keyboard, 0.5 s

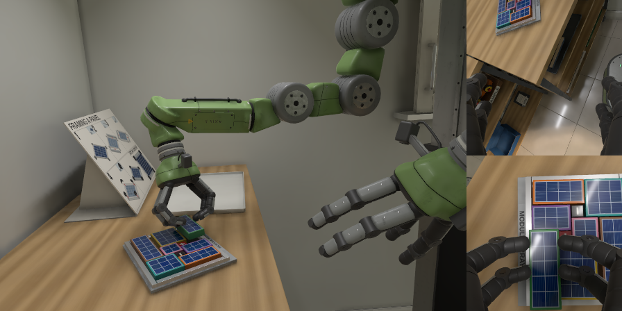R -109 300 667, 23 90 -37, -85 1 -52, 27, tips 18 -22 131, 18 22 131, -18 23 131, -18 -23 131. L 159 212 394, -53 74 41, 83 36 42, 126, tips 18 74 147, 18 -74 147, -18 -74 147, -18 74 147. Base. Camera 350, -1 23 97, 100 5 0

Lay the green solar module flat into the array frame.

R> a2 f3 w2 middle 0 -2 -1 ring 0 1 0
